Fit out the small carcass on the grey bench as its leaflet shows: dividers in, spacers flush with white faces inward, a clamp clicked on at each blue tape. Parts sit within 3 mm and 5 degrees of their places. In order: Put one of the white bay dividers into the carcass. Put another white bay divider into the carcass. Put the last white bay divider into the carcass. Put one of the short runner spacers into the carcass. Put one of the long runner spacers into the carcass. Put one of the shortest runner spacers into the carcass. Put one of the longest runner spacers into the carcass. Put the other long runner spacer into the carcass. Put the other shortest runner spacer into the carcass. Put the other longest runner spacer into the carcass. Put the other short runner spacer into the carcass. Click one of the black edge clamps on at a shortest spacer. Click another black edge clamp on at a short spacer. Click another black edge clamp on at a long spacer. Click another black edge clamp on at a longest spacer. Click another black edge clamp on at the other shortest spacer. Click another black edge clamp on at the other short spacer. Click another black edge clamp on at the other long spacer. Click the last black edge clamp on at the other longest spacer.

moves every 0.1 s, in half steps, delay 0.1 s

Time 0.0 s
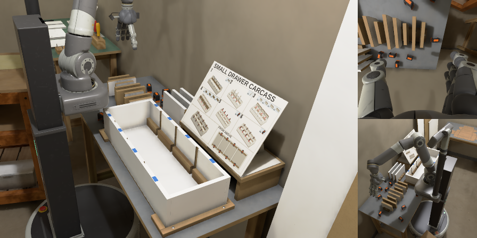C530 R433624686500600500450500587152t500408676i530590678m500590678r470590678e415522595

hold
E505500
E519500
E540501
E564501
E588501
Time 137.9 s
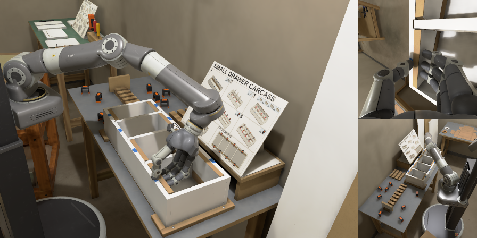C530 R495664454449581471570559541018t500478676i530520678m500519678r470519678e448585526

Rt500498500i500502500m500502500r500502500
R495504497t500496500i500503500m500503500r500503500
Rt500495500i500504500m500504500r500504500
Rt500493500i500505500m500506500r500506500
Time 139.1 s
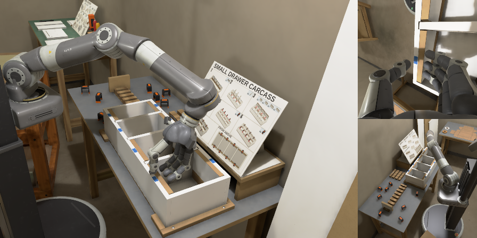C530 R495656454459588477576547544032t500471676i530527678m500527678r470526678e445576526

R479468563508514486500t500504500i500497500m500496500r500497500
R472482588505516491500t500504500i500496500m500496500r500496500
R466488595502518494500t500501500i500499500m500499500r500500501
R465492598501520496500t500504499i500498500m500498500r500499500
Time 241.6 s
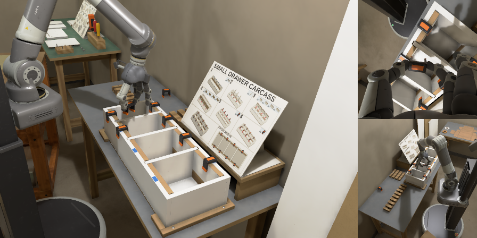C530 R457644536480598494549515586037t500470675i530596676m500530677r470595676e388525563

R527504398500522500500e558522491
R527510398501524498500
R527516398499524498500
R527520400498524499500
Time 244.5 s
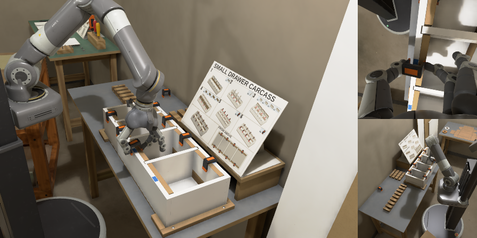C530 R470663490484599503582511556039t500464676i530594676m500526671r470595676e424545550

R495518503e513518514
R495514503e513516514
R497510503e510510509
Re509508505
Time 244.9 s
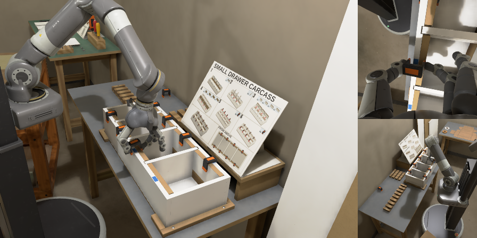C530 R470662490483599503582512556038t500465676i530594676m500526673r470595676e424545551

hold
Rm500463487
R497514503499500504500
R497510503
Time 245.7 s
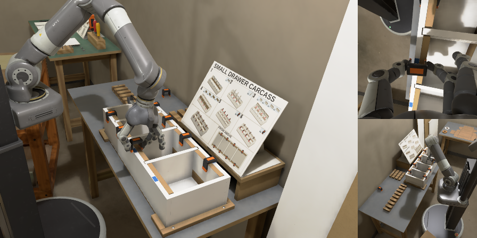C530 R470659490481598503582514556037t500470675i530594676m500531677r470595676e423544551

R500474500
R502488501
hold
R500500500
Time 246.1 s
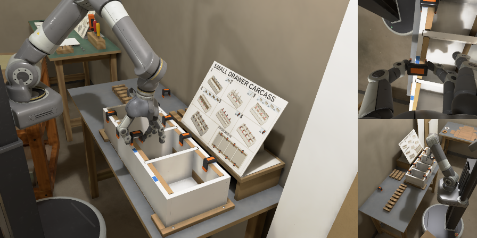C530 R470652490481598502582514556037t500470675i530594676m500531677r470595676e420541552

hold
hold
R501514498503510488500t500525491m500455478
R501528496506516479500
R499530496504512485500
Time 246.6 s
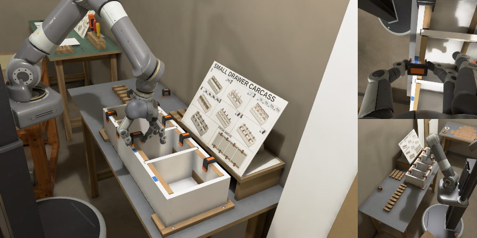C530 R470655490486599505585509552037t500470675i530594676m500531677r470595676e420540551

R500526500
R501524502
R500524500
R498528499e515514504
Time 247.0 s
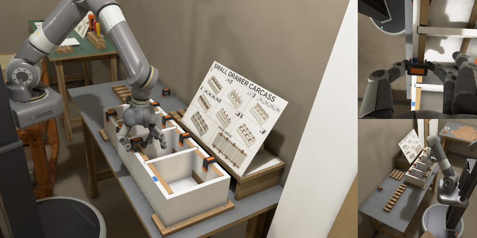C530 R470660490491599506587505549037t500470675i530594676m500530677r470595676e420541549

R500532500e517518505
R500532500
R498528499
R498520499
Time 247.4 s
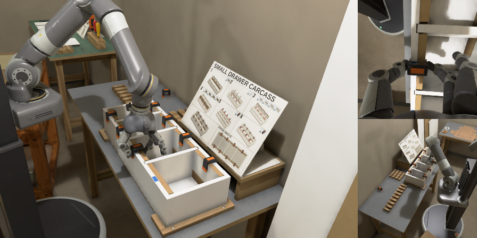C530 R470667490491599506587505549037t500470675i530594676m500531677r470595676e424544550

R500516500
R500520500t500524492m500457479
R500522500t500527490m500458482
hold
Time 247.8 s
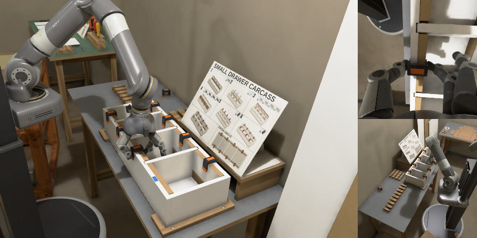C530 R470669490491599506587504549037t500470675i530594676m500531677r470595676e425545549

hold
R500512500
R500504500
R501498498
R501494498
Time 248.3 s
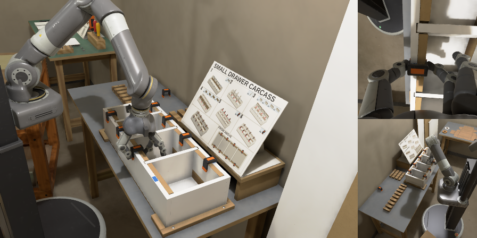C530 R470668490491599506587505549037t500470675i530594676m500531677r470595676e424545549

R501494498
R501494498
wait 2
Rt500514496m500477493
Rt500500499m500499500
Rt500499500m500501500
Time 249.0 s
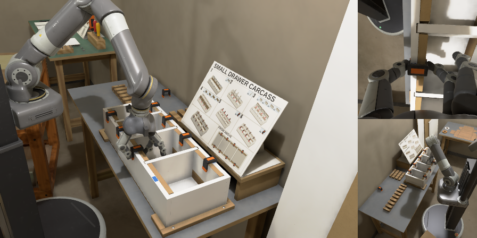C530 R470668490491599507587504549038t500470675i530594676m500531678r470595676e424544549

Rt500497500m500502500
Rt500497500m500503500
Rt500493500i500509496m500505499r500509496
Rt500493500i500517491r500517491
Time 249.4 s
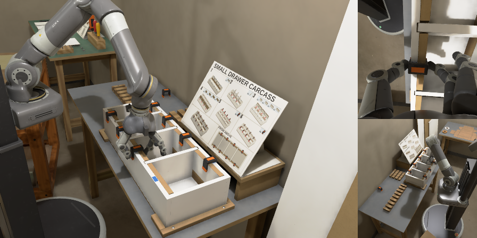C530 R470667489491599506587505549045t500467675i530595676m500535678r470595676e424544549

Ri500517491m500502500r500517490
Rt500497501i500516489r500516489
Ri500514489r500514489
R499484502i500511491r500511492
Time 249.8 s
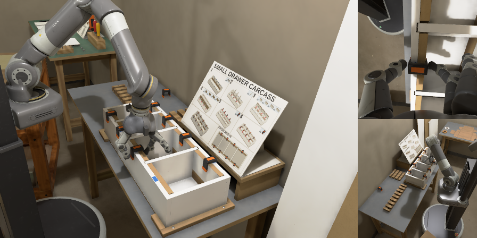C530 R470667490491599506587505549054t500461675i530613667m500538678r470613666e424544549

R500458500r500507494
R498434506500502500500i500504497
R499422518500506500500e460468516
R505432545502512501500r500505496e462474527
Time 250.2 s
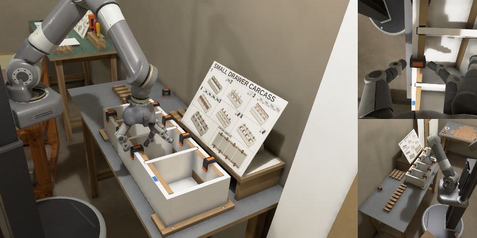C530 R470657491492599506587504548054t500460676i530624657m500538678r470621661e419540550

R508458579505520503500r500505496e467482537
R509478600505526503500t500505500m500495500e470488544
R509488606506530502500e471492546
R508494608506530502500t500506500m500495500e472494544
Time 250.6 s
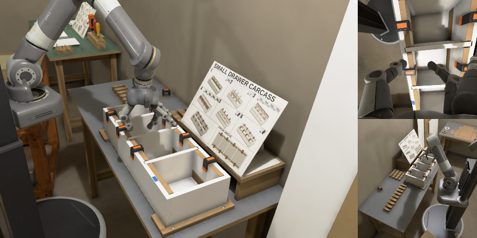C530 R472648509493599510594504533051t500462676i530625657m500536678r470624658e411535558

R509498604506528502500t500506500m500495500e474496543
R511502604508528500500m500495500e474500543
R509504606508528500500t500507498i500499501m500490497r500499501e474502545
R509504606506528500500t500502500i500500499m500498500r500500499
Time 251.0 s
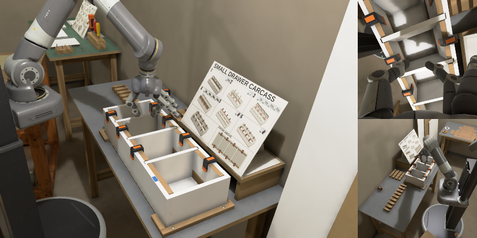C530 R474648533495599516599503511038t500468676i530625657m500530678r470625657e404534568

R509504606507528498500i500500499
R509504606507530498500i500501499r500501499
R509504606507530498500r500503497e468508549
R509504606507528498500r500503497e468512551
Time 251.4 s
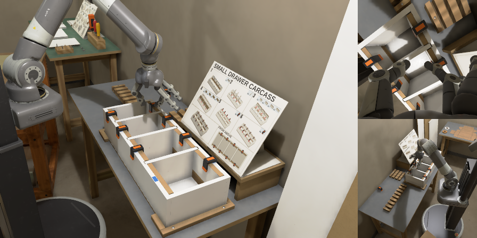C530 R476648556501598521599502488035t500470676i530625656m500528678r470621660e398535578

R508504608507528498500r500504496e466514551
R507504605505528497500e463516552
R507504605505528495500e461520552
R508506608505528495500e461524554
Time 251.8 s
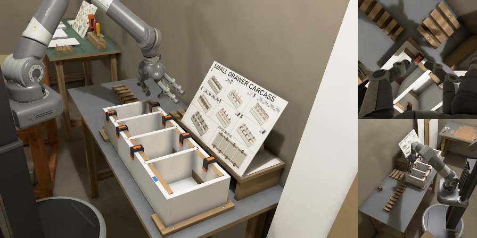C530 R478649577506597523595501469035t500469676i530625656m500528678r470621660e390538590

R509506606505528495500e461530554
R509506606505528495500e460534556
R507508605505528495500e460540558
R509512606505528495500
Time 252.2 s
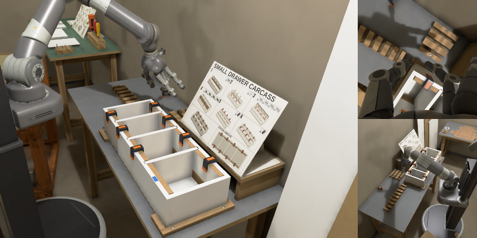C530 R480651601514596524586500449035t500469676i530625657m500528678r470621660e381545603

R509516606505528495500
R509516606503528495500
R507518605504528493500
R507522603504528493500e463574552
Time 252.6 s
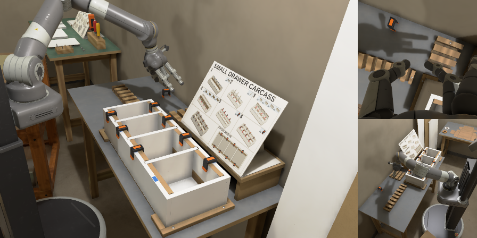C530 R483654628524595522570499429035t500469676i530625657m500528678r470621660e373557616

R507526603504528493500
R509534604503528495500
R509538600503526495500
R510546596504526493500
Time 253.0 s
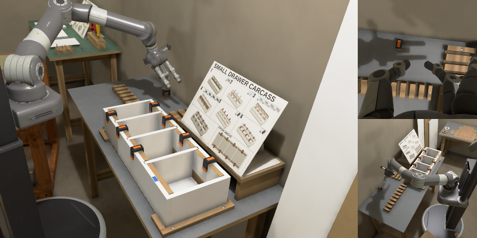C530 R485661651531593518553498415035t500469676i530625657m500528678r470621660e367574626

R508550595502524492500
R505548582502520494500
R507538558501516496500e503566513
R506522533503510497500
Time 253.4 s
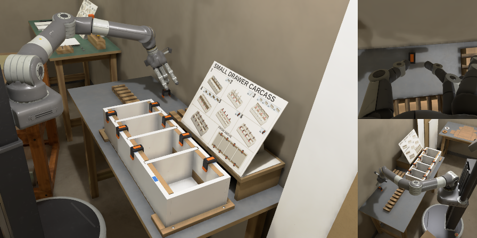C530 R486671671538592512537497407035t500469676i530625657m500528678r470621660e366593632

R502510515
hold
R502500501
R502500501500500500500
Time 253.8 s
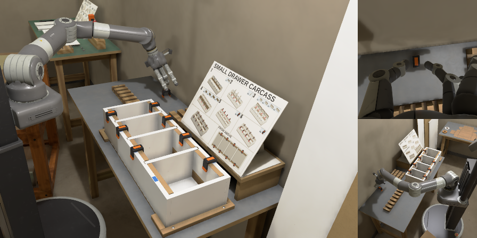C530 R486673674539591512534498406035t500469676i530625657m500528678r470621660e367598633

hold
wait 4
R501500498
hold
hold
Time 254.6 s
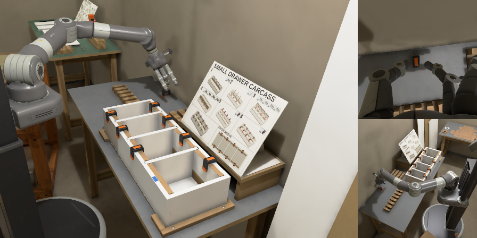C530 R487673674539591512534497406035t500469676i530625657m500528678r470621660e367598633

hold
R500518500500496500500
R502538499500490500500
R502548499500490500500
R502546499500492500500t500505500m500496500r500504497
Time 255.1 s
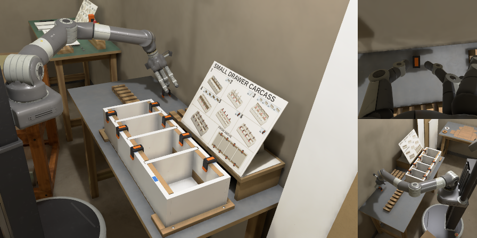C530 R487678674538591513538497407035t500469676i530625657m500528678r470621660e368600633

R500542500m500495500
R500536500t500505500
R500522500t500505500m500495500
Rt500505500m500495500
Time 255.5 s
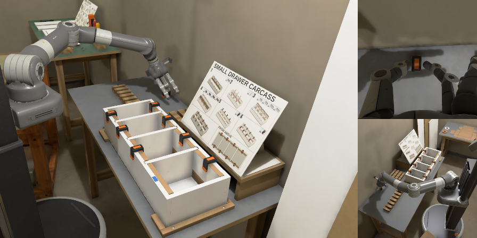C530 R487687674538591514541497409027t500474676i530625657m500524678r470624657e369603634

R498500499t500505500
R498502499t500503499i500499501m500495499r500499501
R500502500500498500500t500508497i500494505m500487495r500494505
Rt500513494i500493506m500479491r500493506
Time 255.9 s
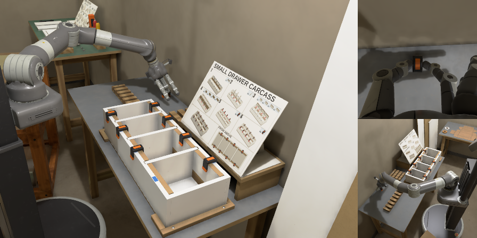C530 R487688674538591514541497409023t500477676i530625657m500522679r470625657e369604634

Rt500513495i500493506m500478491r500493506
Rt500514494i500492506m500478491r500492506
R500496500t500514495i500492506r500492506
R495480497i500492506r500492506
